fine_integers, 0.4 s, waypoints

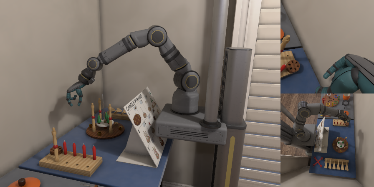R 565 204 240, -1 -2 -100, 93 37 -1, 12, tips 13 22 104, 13 57 105, 5 36 62. Base. Camera -5 1032 537, 27 -93 -25, -96 -28 0
56532,20413,23959,17648,25931,-282,1167,1280,2220,10422,1295,5670,10503,518,3623,6195,0,0,0

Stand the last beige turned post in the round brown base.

57320,35315,22059,21970,22337,-18,1178,1276,2181,10445,1284,5626,10495,477,3648,6134,8,-6,1
